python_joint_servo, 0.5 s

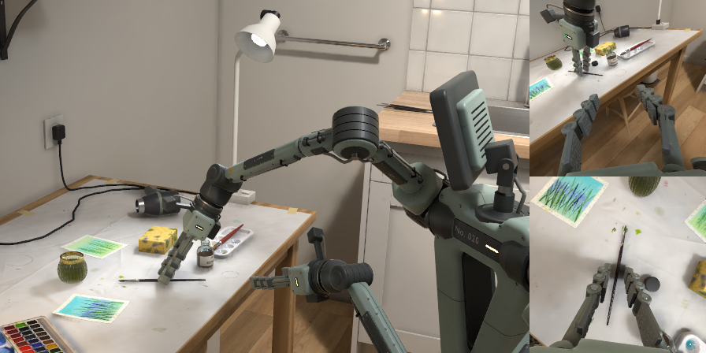R joints 129 -21 130 106 88 44 -65, 614 -404 23, 48 -14 -87, -29 -96 0, 25. L joints 51 15 -59 119 -127 54 8, 444 -223 62, 20 -91 -37, -98 -22 0, 70. Torso joints 169. Camera 1093 1135 752, -40 -87 -30, -91 41 3
right.servo_j([2.255, -0.360, 2.273, 1.844, 1.537, 0.774, -1.143])
right.gripper.move(0.025)
left.servo_j([0.895, 0.267, -1.022, 2.078, -2.214, 0.943, 0.144])
left.gripper.move(0.070)
torso.move(0.169)

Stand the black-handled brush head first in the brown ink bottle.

right.servo_j([2.254, -0.360, 2.274, 1.845, 1.540, 0.772, -1.145])
right.gripper.move(0.000)
